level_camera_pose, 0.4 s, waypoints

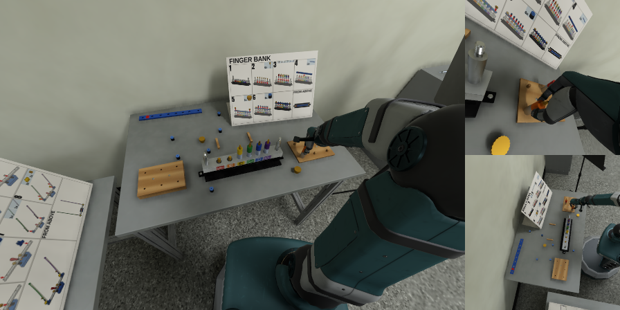R 298 563 463, 0 100 0, 29 0 96, 7, tips 15 30 124, 16 61 125, 6 43 73. Base. Head 5 53. Camera 1424, 0 79 61, 100 0 0
R575641366500600500529500596007t500500500i500500500m500500500 B500500500 E500500

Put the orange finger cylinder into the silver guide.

R575640366500600500529500596000t501514496i502488496m500500495
